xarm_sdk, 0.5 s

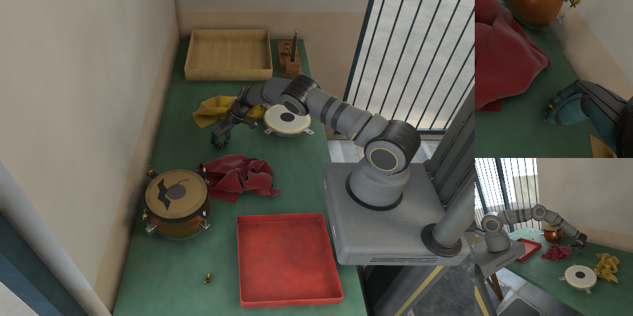R 491 -339 13, 1 0 -100, 93 36 1, 5, tips 13 29 105, 18 45 105, 3 49 106. Base. Camera 418 604 945, 1 -69 -73, -100 -1 0
arm.set_servo_cartesian([491.5, -339.3, 12.7, 179.7, 0.0, 111.3])
arm.set_gripper_position(51)
arm.move_thumb(12.5, 29.4, 104.8)
arm.move_index(17.7, 45.1, 104.9)
arm.move_middle(3.4, 48.5, 105.9)
base.move(0.0, 0.0, 0.0)

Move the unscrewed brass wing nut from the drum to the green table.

arm.set_servo_cartesian([491.1, -339.1, 11.5, 179.8, 0.0, 111.3])
arm.set_gripper_position(177)
arm.move_thumb(12.6, 22.1, 104.7)
arm.move_index(17.9, 54.4, 104.9)
arm.move_middle(3.1, 56.6, 105.8)
base.move(0.1, 0.0, 0.0)
